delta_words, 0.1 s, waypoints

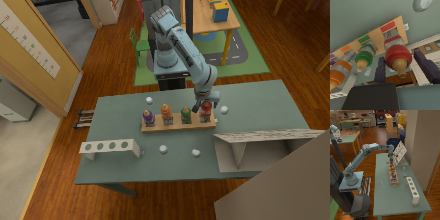R 90 643 453, 0 100 0, 98 0 -21, 59. Base. Camera 806, -11 82 56, 99 13 0

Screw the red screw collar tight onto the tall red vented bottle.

R right 1 near 3 ccw 2 B500499500
